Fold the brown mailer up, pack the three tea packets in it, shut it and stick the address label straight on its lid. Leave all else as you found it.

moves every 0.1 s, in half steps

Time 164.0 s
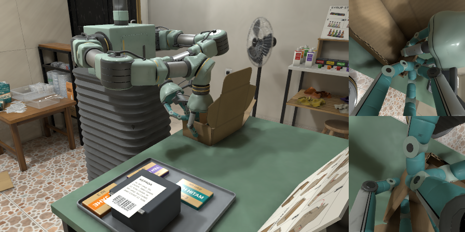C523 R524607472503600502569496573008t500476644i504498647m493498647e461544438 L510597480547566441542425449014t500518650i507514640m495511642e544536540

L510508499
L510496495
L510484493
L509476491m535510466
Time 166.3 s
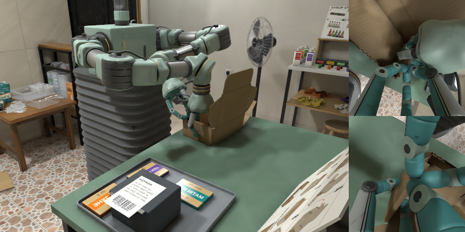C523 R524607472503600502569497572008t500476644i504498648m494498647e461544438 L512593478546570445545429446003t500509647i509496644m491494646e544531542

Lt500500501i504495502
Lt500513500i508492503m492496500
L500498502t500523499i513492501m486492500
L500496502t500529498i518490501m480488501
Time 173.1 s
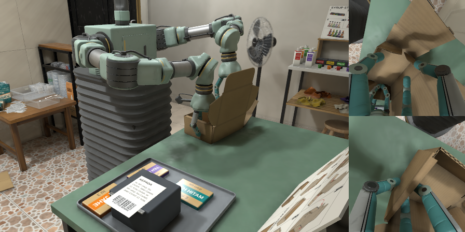C523 R527607475502600502569497573007t500476645i505498648m494498648e464544439 L558587510514598487592492537061t500526647i554469647m476486647e565522586

Li521488493
Li521488491
Li517490491
Li513492493
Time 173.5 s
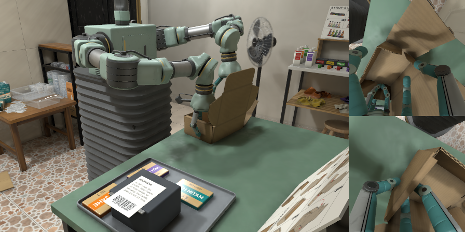C523 R527607475502600502569497573007t500476645i505498648m494498648e464544439 L558587510514598487592492537082t500526647i582453637m477487647e565522586

Li509494495
Li507496496
Li507496496
Li507496495
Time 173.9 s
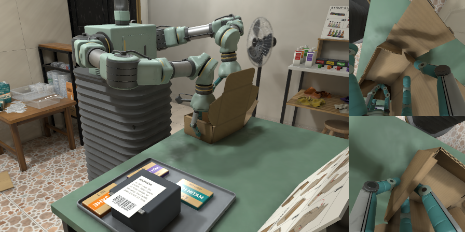C523 R527607475502600502569497573007t500476645i505498648m494498648e464544439 L558587510514598487592492537090t500526647i592447631m477487647e565522586

Li506496495
L498502500i505497496
L498516498
L498534496500502500500i501500499
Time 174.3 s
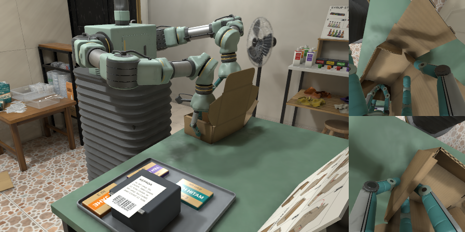C523 R527607475502600502569497573007t500476645i505498648m494498648e464544439 L558588509514598487592492537095t500526647i598443626m477487647e565523586

L500548494
L500554494500504500500
L500550496
L500544496
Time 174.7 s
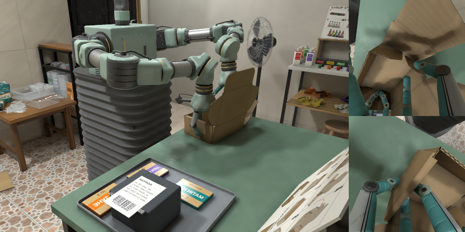C523 R527607475502600502569497573007t500476645i505498648m494498648e464544439 L558597508513598487593493536094t500526647i598444627m477487647e566529585

L502534496
L502526494
L506516492
L509508491
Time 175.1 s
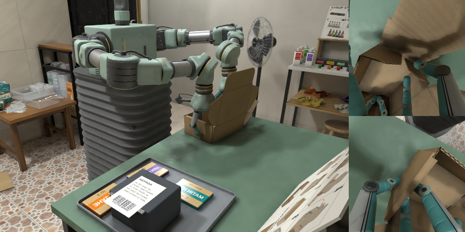C523 R527607475502600502569497573007t500476645i505498648m494498648e464544439 L559601507513598487593492536094t500526647i598444627m477487647e566532584

L509502491
hold
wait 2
Li500499500
Li500499499
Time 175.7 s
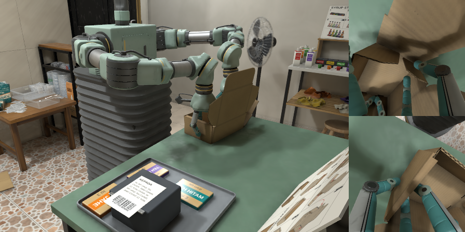C523 R527607475502600502569497573007t500476645i505498648m494498648e464544439 L560601506513598487593493535095t500526647i598443626m477487647e566533583

Lt500491500m508505500
Lt500482498i498500501m515509495
Lt500481497m519511490
Lt500484496i503498498m519510489
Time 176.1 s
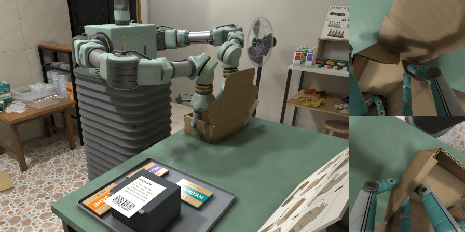C523 R527607475502600502569497573007t500476645i505498648m494498648e464544439 L560601506513598487593492535070t500509645i595444628m492495641e566533583

Lt500490497i505498495m517509487
Lt500486494i505498495m516510486
Lt500481490i503500497
L498496502t500477488i502501499
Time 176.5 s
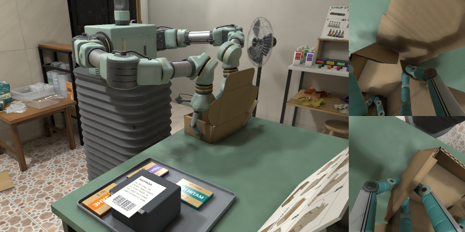C523 R527607475502600502569497573007t500476645i505498648m494498648e464544439 L561601506513598487593492536070t500504645i599443625m494492640e566533583

Lt500475484i500502501
Lt500476481i498502502
Lt500478479i495503505
hold
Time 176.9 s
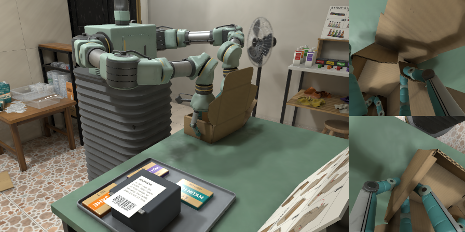C523 R527607475502600502569497572007t500476645i505498648m495498648e464544439 L561601506513598487593492536067t500500643i597445628m494489640e566533583

hold
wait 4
L496496500
hold
hold
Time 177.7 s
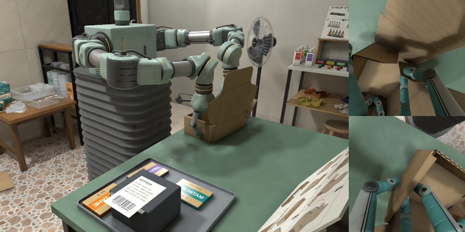C523 R527607475502600502569497572007t500476645i505498648m495498648e464543439 L560601506513598487593492536067t500500642i596445628m494489640e566533582

L498496500
L498498500498500498500
L496500502494500494500
L494502504493500492500
L492504507489502489500
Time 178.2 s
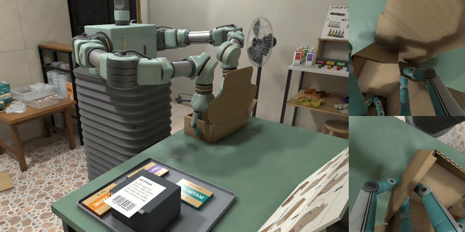C523 R527607475502600502569497573007t500476645i505498648m495498648e464543439 L560601506514598486593492536067t500500642i596445628m494489639e566533583

L492506507489502489500t500502501i502497497
L490508507489502487500t500503501i503495496
L492508505491500489500t500500499i504495495
Lt500492495i503497496
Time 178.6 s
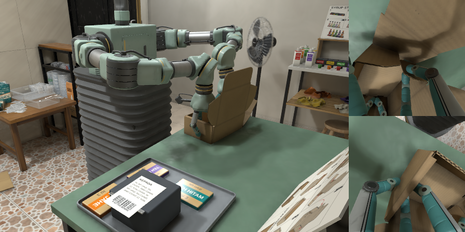C523 R527607475502600502569497573007t500476645i505498648m495498648e464544439 L560602507520596480592488536072t500507645i600441623m495494639e566534585

Lt500484489i499501501
L498502502498500498500t500478485i497504504
hold
Lt500492497i501502499
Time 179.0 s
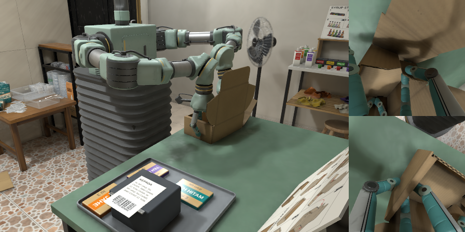C523 R527607475502600502569497573007t500476645i505498648m495498648e464544439 L559602507522595479592487537068t500504643i598443627m494492639e567535586

Lt500490496
Lt500487494i503500497
Lt500483491
L498502504498502498500t500480487
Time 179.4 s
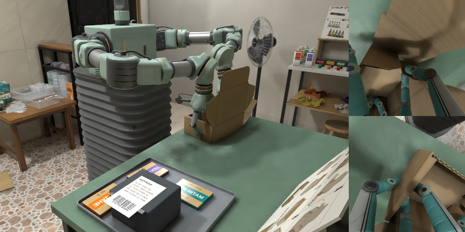C523 R527607475502600502569497573007t500476645i505498648m495498648e464544439 L559602507522595479592487537068t500504645i598444627m494492640e567535586

L496504504494502496500t500478484i502498497
L496506506492502494500
L494506506491500491500
L494508506491500491500
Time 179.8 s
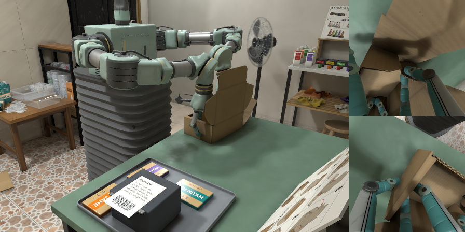C523 R527607475502600502569497573007t500476645i505498648m495498648e464544439 L559603507524594476592486537069t500501644i599443626m494490640e567535587

hold
hold
hold
L496502502
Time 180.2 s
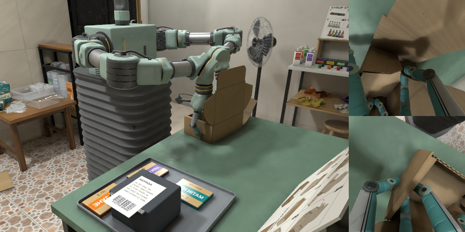C523 R527607475502600502569497573007t500476645i505497648m495497647e464544439 L559603507526593474591485538069t500501644i599443626m494490640e567536588

hold
hold
Rt500509496i478492485m523492485
Rt500514494i473489479m528489480
R498498500i472490479
Ri472490479m528490480
hold
hold
R498498502
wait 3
Lt500511505m501503497
Lt500517502m491496498
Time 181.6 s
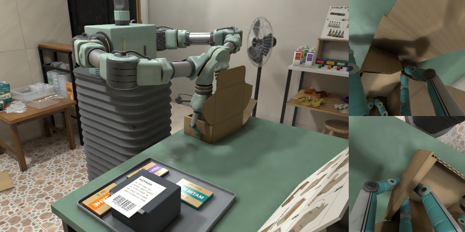C523 R527607475502600502569497572007t500477645i505497648m495497647e464544439 L559603508526593474591485537071t500506646i599443626m493491639e567536588

Lt500514499
Lt500515499m492494498
R498498500 Lt500517502m488492502
Lt500512504i501498498
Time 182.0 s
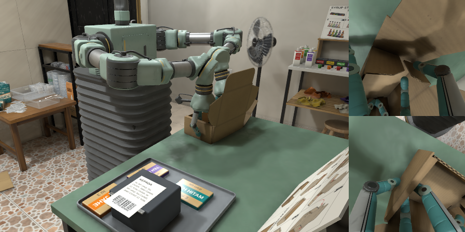C523 R527607475502600502569497572007t500477645i505497648m495497647e464544439 L559604508526593474591485537091t500524646i598444627m484484637e567537588

Lt500505503m494496503
Lt500500501
Li502499498
hold
Li502500498
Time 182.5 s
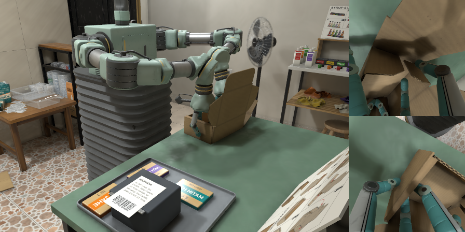C523 R527607475502600502569497573007t500477645i505497648m495497647e464544439 L559604508526593473591485537099t500529648i598442626m478480640e567537588

Lt500499499i500501500m500503503
Lt500498499i499501501m500505504
Lt500498499m501505504
L498496502m500503503
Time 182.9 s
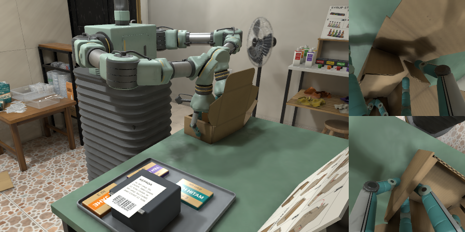C523 R527607475502600502569497572007t500477645i505497648m495497647e464544439 L559604508526593473591485537096t500527647i598443627m477484644e567537588

L496484504t500499499m500502502
L494468506
L492440507
L488418507
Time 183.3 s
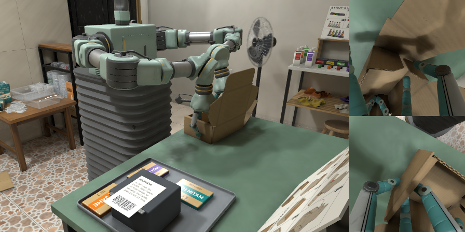C523 R527607475502600502569497572007t500477645i505497648m495497647e464544439 L558602508526593473591485537095t500526647i598443627m477486646e567534589

L473400510
L459400513
L461424512
hold
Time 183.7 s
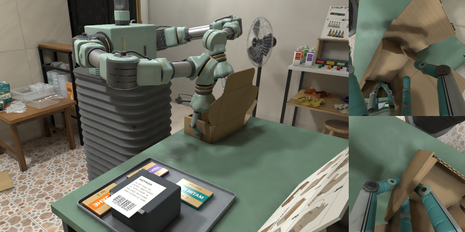C523 R527607475502600502569497572007t500477645i505497648m495497647e464544439 L554586510527593473591485537095t500526647i598443627m477486646e566523590

L488482503502500500500
hold
hold
hold
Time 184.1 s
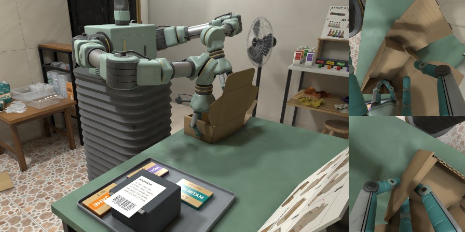C523 R527607474502600502569497572007t500477645i505497648m495497647e464544439 L553584510526593474591484537095t500526647i598443627m477486646e565521589

Lt500490500i496502504m508505500
Lt500485500i485509513m509506501
Li481511516m510506501
Lt500494500i480512514m508505500
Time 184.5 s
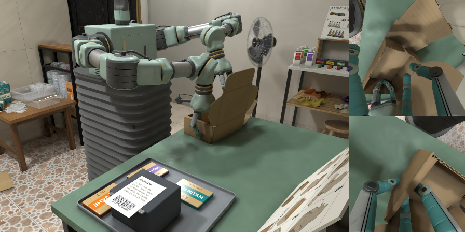C523 R527607474502600502569497573007t500477645i505497648m495497647e464544439 L553584510526593474591484537071t500513647i586450637m485491647e565521589

Li479512511m505503499
Li478512509
Li478513507
Li478513505
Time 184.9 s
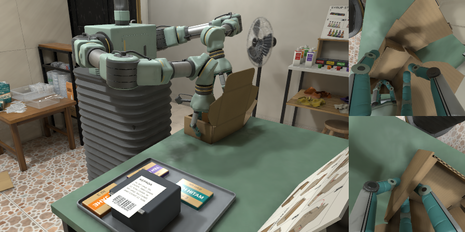C523 R527607475502600502569497573007t500477645i505497648m495497647e464544439 L553584510526593474591484537046t500512647i560465650m490494647e565521589

Li478513503
Li478513500
Li478513498
Li478513496
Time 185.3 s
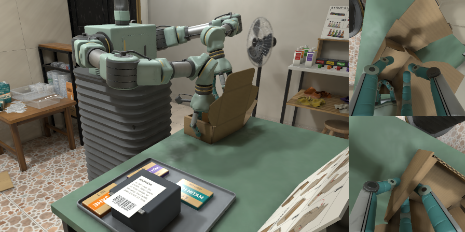C523 R527607475502600502569497573007t500477645i505497648m495497647e464544439 L553584510526593474591484537025t500512647i533481652m490494647e565521589

Li480511495
Li482510495
L492496500500504496500i484509495
L469498488503524484500
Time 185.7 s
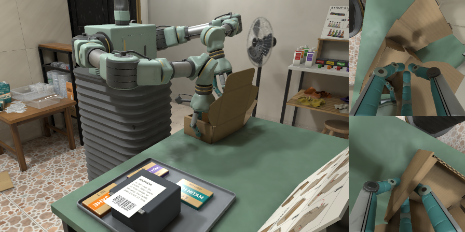C523 R527607475502600502569497573007t500477645i505497648m495497647e464544439 L553584510527593474592484537007t500512647i510494647m490494647e565521589

L441498476506546468500
L418500465511564457500
L406500460511574451500
L404502460511576447500e468496400
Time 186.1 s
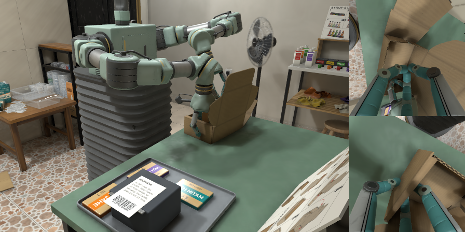C523 R527607475502600502569497573007t500477645i505497648m495497647e464544439 L543584506536588469593465509003t500512647i504497645m489494647e562518579

L404502460511578447500e464502400
L404502460511578447500
L404502460511578449500
L404500460511578449500
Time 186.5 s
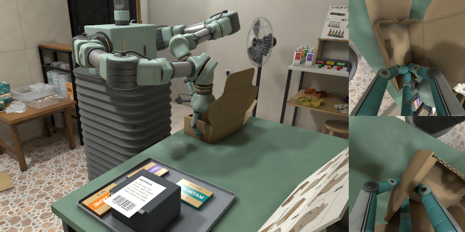C523 R527607474502600502569497573007t500477645i505497648m495497647e464544439 L529585499544579457575441470003t500512647i504497645m489494647e556518563

L408500464511574451500
L431500474508554462500
hold
hold
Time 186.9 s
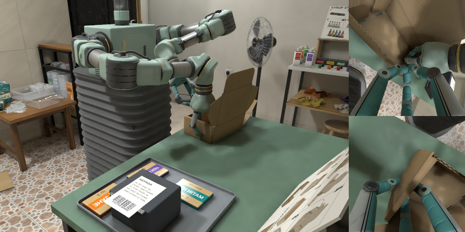C523 R527607474502600502569497573007t500477645i505497648m495497647e464544439 L517585494545571446548430447003t500512647i504497645m489494647e549517552

L494498502
L498498504500502500500
hold
hold
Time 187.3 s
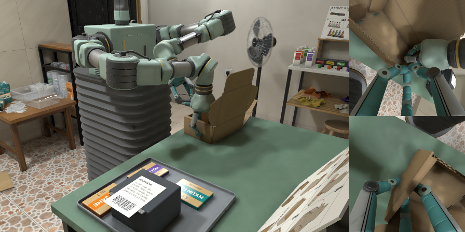C523 R527607474502600502569497573007t500477645i505497648m495497647e464544439 L516585493545571445545429445003t500512647i504497645m489494647e549517551

L491508483t500495500i500500502m504502500
R500500502 L484518465i499501502
L481526453t500494500m505503500
R498502502 L481528451t500495499m505503499e486550465
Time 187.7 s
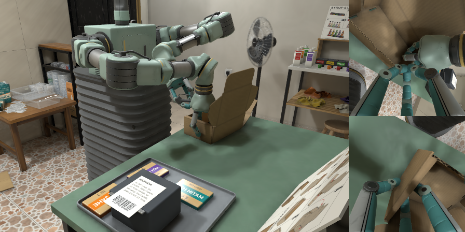C523 R527607474502600502569497573007t500477645i505497648m495497647e464544439 L515587489545571445545429445001t500509648i505497647m491495648e547519548

R498504502 L487526457t500494497i495503497m506503497e493544476
L492522465t500493497i494504496m507504496e495542482
R498506502 L497522478t500494497
R498510502 L501524490
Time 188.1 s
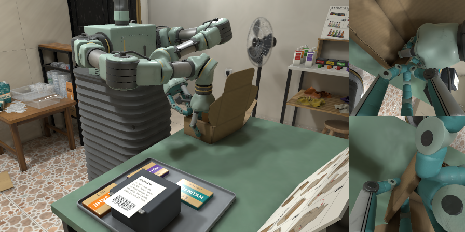C523 R527607474503600502569497573007t500477645i505497648m495497647e464544439 L513591483545571445545429445000t500507648i505496647m493496647e545525544

R498512502 L500526500i494504497
R500514502 L500528504
L500534506t500494497m506502497
R500514502 L500540506i495500498
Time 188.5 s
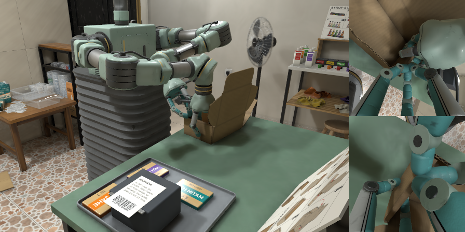C523 R527608474503600502569497573007t500477645i505497648m495497647e464544439 L513594483545570444544428446000t500511649i505502645m493498647e545528543

L500544508t500492496
L502548508t500491496i495495500
L502544506t500490495
Lt500489495i495491501
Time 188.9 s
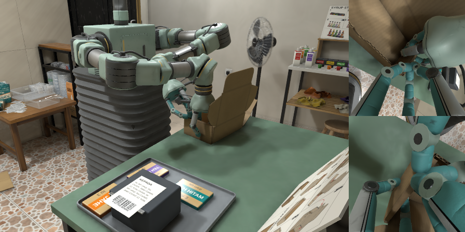C523 R527608474503600501569497573007t500477644i505497648m495497647e464545440 L512596484546568443543427447007t500516650i505509642m493504645e545530543

L504538504506500504500t500489495i495489501
Li495488502
hold
Lt500482492i488491499m512497496
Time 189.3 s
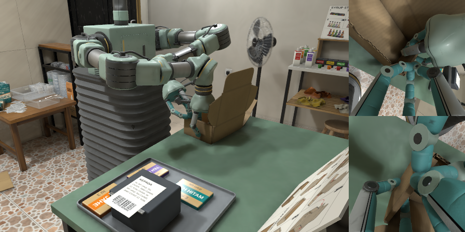C523 R527608474503600502569497573006t500477644i505497648m495497647e464545440 L512596484546568442543426447009t500517650i506511641m493506644e545531543

Lt500469483i474499486m526505483
Lt500458471i463506470m536511467
Lt500457469i462507467m537511464
L506534504i461507468
L506536504t500458470
L506540506
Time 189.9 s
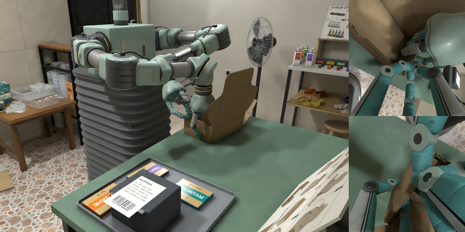C523 R527608474503600501569497573006t500477644i505497648m495497647e464545440 L512597484546568442542426447009t500515649i507512641m494507643e545531543

L506542506
Lt500457470i460507468
hold
hold
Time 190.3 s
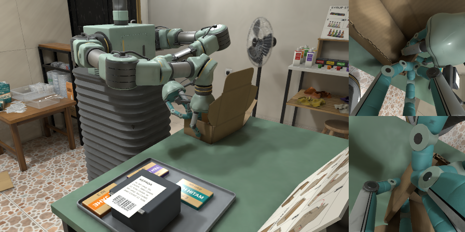C523 R527608474503600501569497573006t500477644i505497648m495497647e464545440 L512597484546567442542426448011t500516650i507512641m494508643e545532543

L506544506m537510465
L505548508
hold
Lt500456469
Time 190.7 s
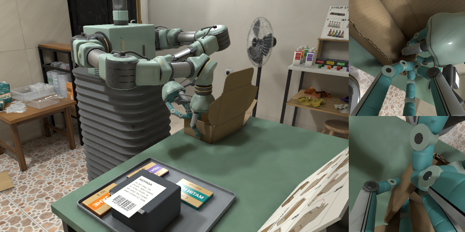C523 R527608474503600501569497573006t500477644i505497648m495497648e464545440 L512597484547566441541425449012t500517650i507513641m494509643e545532542

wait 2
R500518502
R500522502
R500528502
R500530502
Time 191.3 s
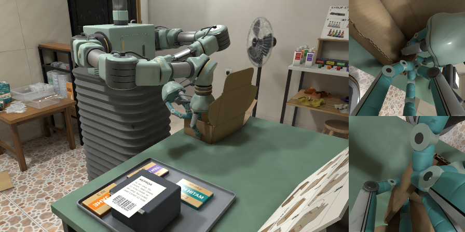C523 R527608474503600501569497573006t500477644i505497648m495497647e464545440 L512597484547566441541425449012t500517650i507514641m494509643e545532542

R500530502
hold
R500526502
hold
hold
